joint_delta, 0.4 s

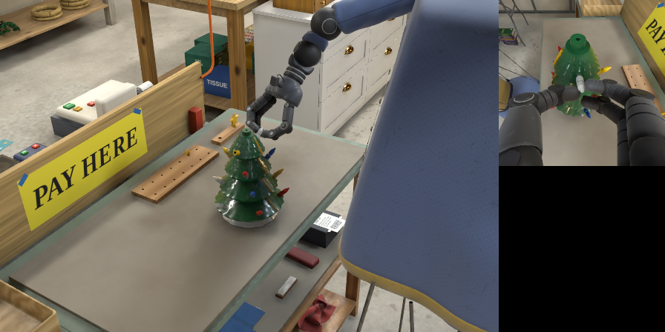R joints 78 80 -99 117 -37 18 140, 619 -331 236, 17 70 -70, 98 -22 3, 3, tips 0 -14 158, 15 13 160, -15 9 159. Torso joints 865. Base. Camera -152 899 1070, 46 -70 -54, -85 -53 -3

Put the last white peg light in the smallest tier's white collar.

R500500500500500500500510t500495500i500504500m500507500 B500500500
